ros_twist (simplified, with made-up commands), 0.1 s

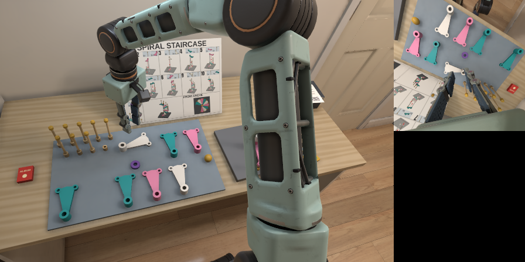R 568 38 181, -1 1 -100, -51 86 1, 30. Base. Camera 62 152 770, 52 -37 -77, -47 -88 10

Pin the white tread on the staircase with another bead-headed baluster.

twist: {linear: {x: 0.134, y: 0.235, z: -0.016}, angular: {x: -0.02, y: 0.01, z: 0.26}}
gripper: {position: 0.030}
cmd_vel: {linear: {x: 0.000, y: 0.000}, angular: {z: 0.00}}
